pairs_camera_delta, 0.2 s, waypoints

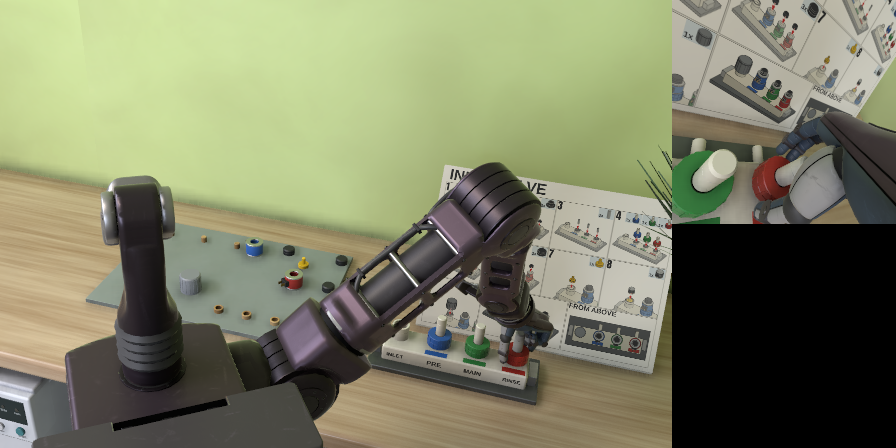R 303 211 1275, -5 86 51, 78 -28 55, 48, tips 13 9 105, 20 69 106, 5 69 106, -8 34 52, -18 33 48. Base. Camera 877, 5 -86 -51

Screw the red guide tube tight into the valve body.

position x=+0 y=+0 z=+0 rotation rx=+1.3 ry=-22.0 rz=-12.9 grip=+1 thumb thumb_x=+0 thumb_y=+0 thumb_z=+0 index index_x=+0 index_y=+0 index_z=+0 middle middle_x=+0 middle_y=+0 middle_z=+0 ring ring_x=+0 ring_y=+1 ring_z=+3 little little_x=+0 little_y=+0 little_z=+0 | base forward=+0 left=+0 turn_left=+0.0
